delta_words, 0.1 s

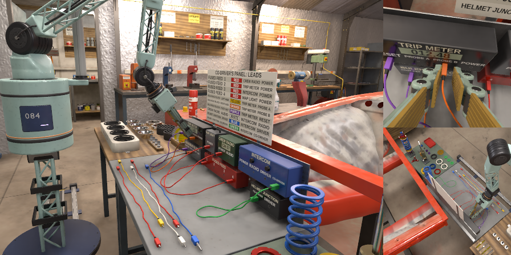R -19 315 1284, 57 79 24, 39 0 -92, 22. Camera 483, 0 23 97, 100 -1 0

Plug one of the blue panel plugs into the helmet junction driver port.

R left 10 up 11 near 31 cw 4 open 3
